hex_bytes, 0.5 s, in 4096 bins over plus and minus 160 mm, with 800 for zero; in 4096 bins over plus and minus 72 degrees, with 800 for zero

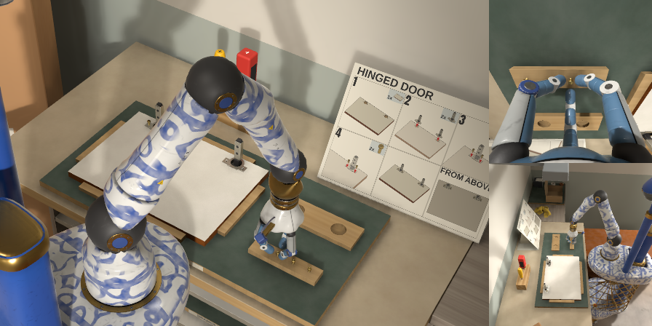R 132 1352 1186, -1 100 0, -47 0 88, 18, tips 0 -17 147, 15 8 147, -15 9 146. Base. Camera 1411, 3 68 73, 100 -4 0

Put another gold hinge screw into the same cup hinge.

7FD80085C800800800DEB800800800800800800800800800800800800
